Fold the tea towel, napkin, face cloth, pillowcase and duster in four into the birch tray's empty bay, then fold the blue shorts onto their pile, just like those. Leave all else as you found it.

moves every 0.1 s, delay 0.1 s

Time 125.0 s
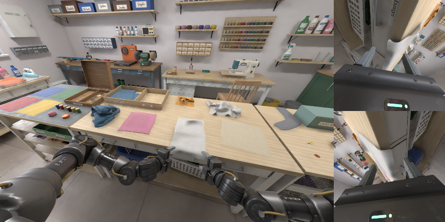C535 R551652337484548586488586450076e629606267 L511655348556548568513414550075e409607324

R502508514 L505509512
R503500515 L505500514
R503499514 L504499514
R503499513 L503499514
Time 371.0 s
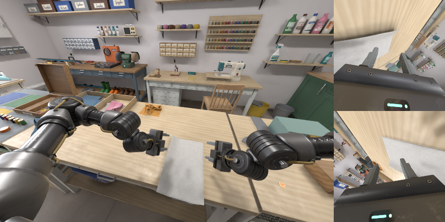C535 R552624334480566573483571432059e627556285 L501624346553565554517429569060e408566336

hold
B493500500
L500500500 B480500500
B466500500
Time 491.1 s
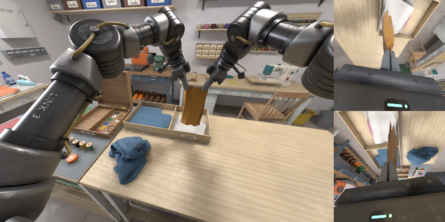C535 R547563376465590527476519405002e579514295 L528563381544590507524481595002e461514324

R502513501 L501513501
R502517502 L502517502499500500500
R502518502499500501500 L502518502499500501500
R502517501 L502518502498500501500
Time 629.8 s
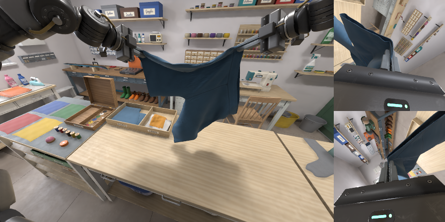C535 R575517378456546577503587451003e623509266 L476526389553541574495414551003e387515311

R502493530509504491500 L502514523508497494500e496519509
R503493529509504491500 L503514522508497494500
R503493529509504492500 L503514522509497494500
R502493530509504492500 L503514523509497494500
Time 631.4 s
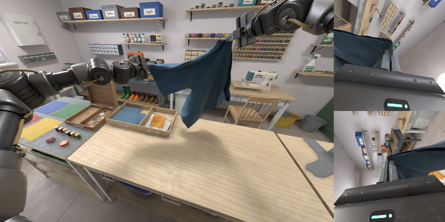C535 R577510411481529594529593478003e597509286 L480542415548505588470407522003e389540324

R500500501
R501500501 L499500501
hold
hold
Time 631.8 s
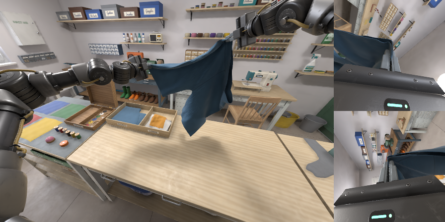C535 R578510412480529594529593478003e597510286 L479542416548505588470407522003e389540324

hold
hold
hold
hold
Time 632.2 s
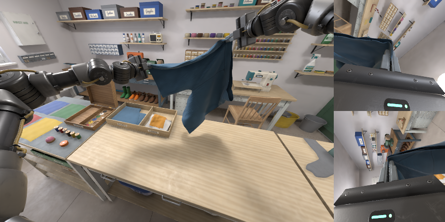C535 R578510412480529594529593478003e597510286 L479542416548505588470407522003e389540324

R500499499
hold
hold
hold
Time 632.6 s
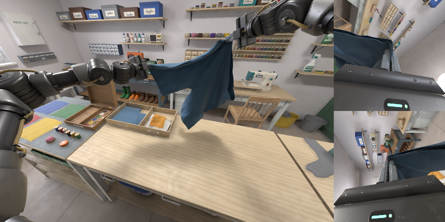C535 R578510412480529594529593478003e597510286 L479542416548505588470407522003e389540324

hold
hold
hold
hold
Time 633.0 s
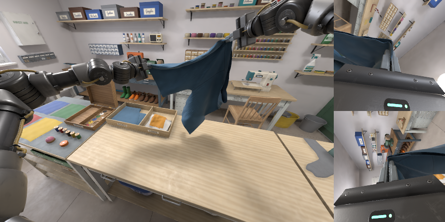C535 R578510412480529594529593478003e597510286 L479542416548505588470407522003e389540324

hold
hold
hold
hold
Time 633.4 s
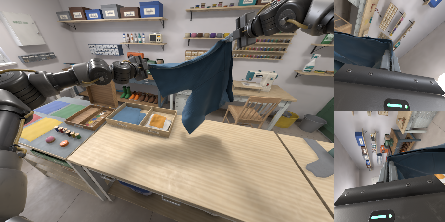C535 R578510412480529594529593478003e597510286 L479542416548505588470407522003e389540324

hold
hold
hold
hold
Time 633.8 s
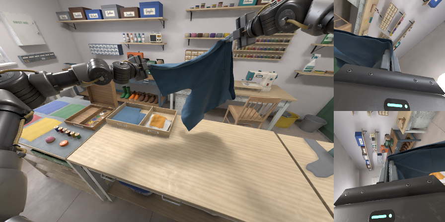C535 R578510412480529594529593478003e597510286 L479542416548505588470407522003e389540324

hold
hold
hold
hold
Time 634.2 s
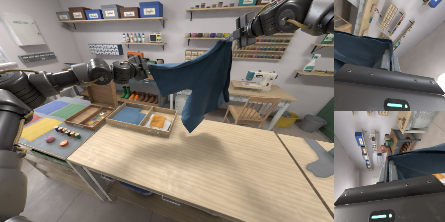C535 R578510412480529594529593478003e597510286 L479542416548505588470407522003e389540324

hold
hold
hold
hold
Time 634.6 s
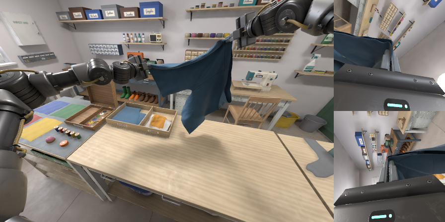C535 R578510412480529594529593478003e597510286 L479542416548505588470407522003e389540324

hold
hold
hold
hold
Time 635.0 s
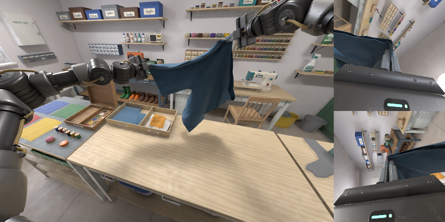C535 R578510412480529594529593478003e597510286 L479542416548505588470407522003e389540324

hold
hold
hold
hold
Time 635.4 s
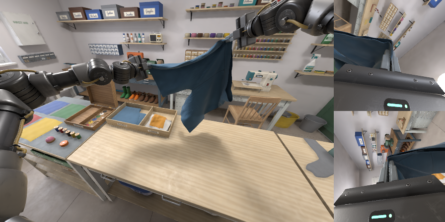C535 R578510412480529594529593478003e597510286 L479542416548505588470407522003e389540324

hold
hold
hold
hold
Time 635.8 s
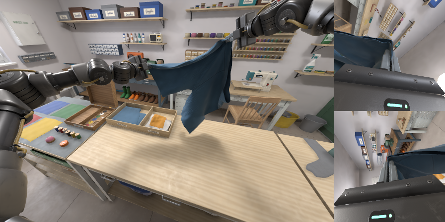C535 R578510412480529594529593478003e597510286 L479542416548505588470407522003e389540324

hold
hold
hold
hold
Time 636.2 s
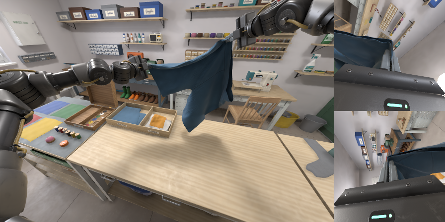C535 R578510412480529594529593478003e597510286 L479542416548505588470407522003e389540324

hold
hold
hold
hold
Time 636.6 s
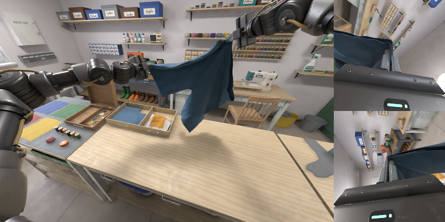C535 R578510412480529594529593478003e597510286 L479542416548505588470407522003e389540324

hold
hold
hold
hold
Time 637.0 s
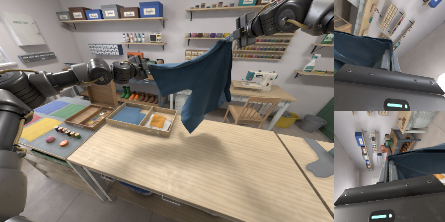C535 R578510412480529594529593478003e597510286 L479542416548505588470407522003e389540324

hold
hold
hold
hold
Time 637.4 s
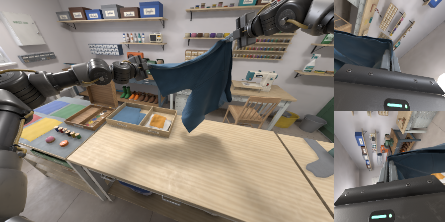C535 R578510412480529594529593478003e597510286 L479542416548505588470407522003e389540324

hold
hold
hold
hold
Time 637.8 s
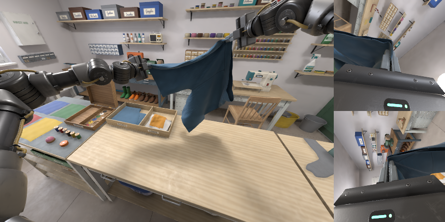C535 R578510412480529594529593478003e597510286 L479542416548505588470407522003e389540324

hold
hold
hold
hold
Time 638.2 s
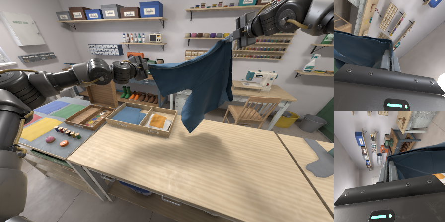C535 R578510412480529594529593478003e597510286 L479542416548505588470407522003e389540324

hold
hold
hold
hold
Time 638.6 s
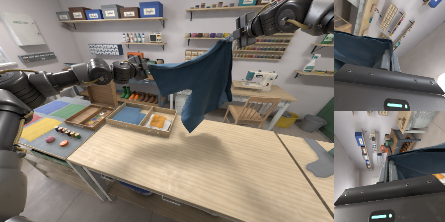C535 R578510412480529594529593478003e597510286 L479542416548505588470407522003e389540324

hold
hold
hold
hold
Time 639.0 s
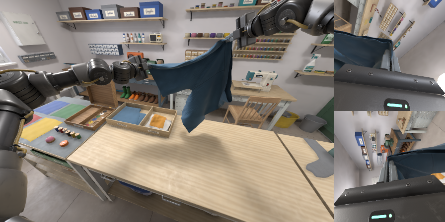C535 R578510412480529594529593478003e597510286 L479542416548505588470407522003e389540324

hold
hold
hold
hold
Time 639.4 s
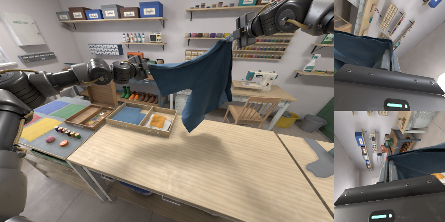C535 R578510412480529594529593478003e597510286 L479542416548505588470407522003e389540324

hold
hold
hold
hold
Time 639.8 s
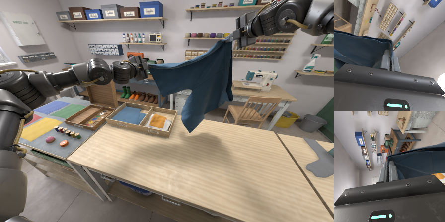C535 R578510412480529594529593478003e597510286 L479542416548505588470407522003e389540324

hold
hold
hold
hold
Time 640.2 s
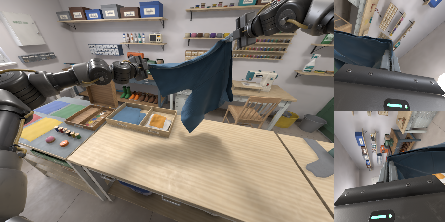C535 R578510412480529594529593478003e597510286 L479542416548505588470407522003e389540324

hold
hold
hold
hold
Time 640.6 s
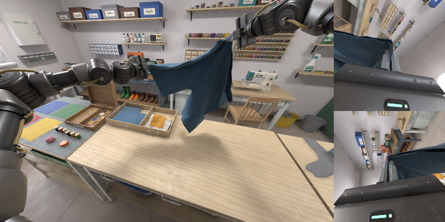C535 R578510412480529594529593478003e597510286 L479542416548505588470407522003e389540324

hold
hold
hold
hold
R502503498500499499500 L503508497499500499500
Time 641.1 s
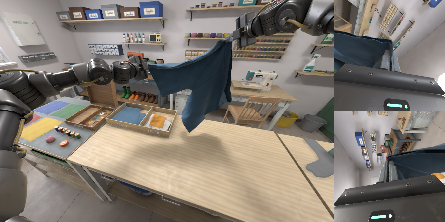C535 R578510412480529594529593478003e597510286 L479542416548505588470407522003e389540324

R503508497500499498500 L506516495498500498500e501505502
R504512497500499497500 L508522494497500497500e502507503
R504512497499499497500 L508521495497501497500e502507503
R504511497499498497500 L508521494497501497500
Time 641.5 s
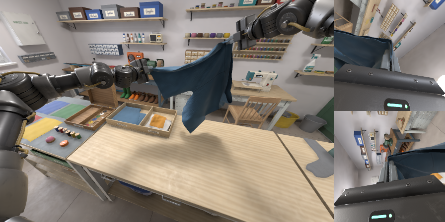C535 R579513411480529593532592478003e600510285 L481547414548507587468408524003e390541325

R504510496499498497500 L507521494497500497500
R504510496499499497500 L507521494497500497500
R504510496499499497500 L508521494497501497500
R504511497499499497500 L507520494497501497500
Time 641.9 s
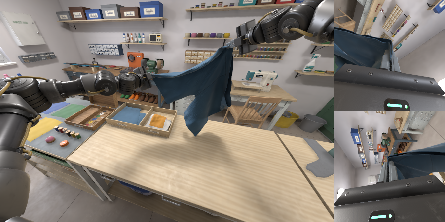C535 R580518410479532592536590477003e602511284 L484556412549509587465411529003e390545326

R504512497499499497500 L507521494497500497500
R504511497499499497500 L507521494497500497500
R503510495499499497500 L507521493497500497500e503508503
R499509489498499498500 L501516489496502498500
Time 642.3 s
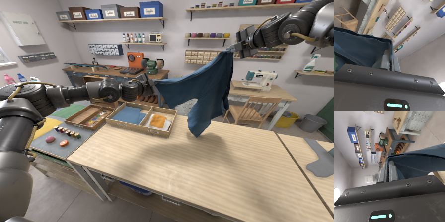C535 R582523409479535591540588475003e605512283 L488565410550511586461414533003e391551327

R495508483497500499500 L496511484495503499500
R493506478496501500500 L492507481495503500500
R491506476496501500500 L492506480495503500500
R492507477496501501500e509490487 L491507481495503500500
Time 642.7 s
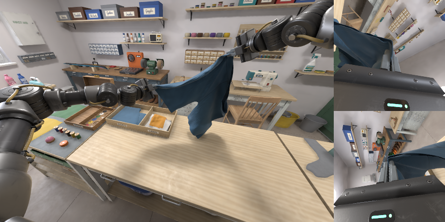C535 R580527403480539590540587471003e610510279 L486570404553515583462417540003e387551325

R492508479496501501500 L492508481495503500500
R493508480495501501500 L492508482495503500500
R493508479495501500500 L493508482495503500500
R493507478496501500500 L492507482495503500500
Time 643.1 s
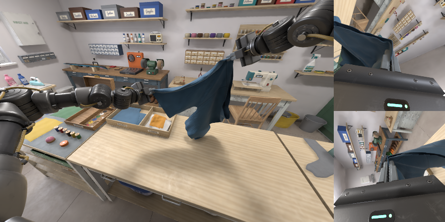C535 R577530395480543588539586467003e612508275 L483573397556520580463419546003e382551322

R492507478496501500500 L492508481495504500500
R492507478496501501500 L492507481495504500500e489497490
R492507478495501501500 L493507481495503500500
R493508479495501500500 L493508481495503500500
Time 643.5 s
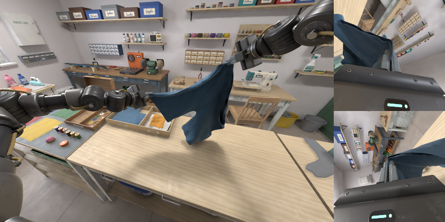C535 R574533387481548586537584461003e614506272 L480576390560526576466423553003e377551318

R493507479496501500500 L492508482495503501500
R493510481496501501500e503494492 L493510484495504501500
R494512483495501501500 L493511487495504501500
R495514484495502501500 L494514488494504500500
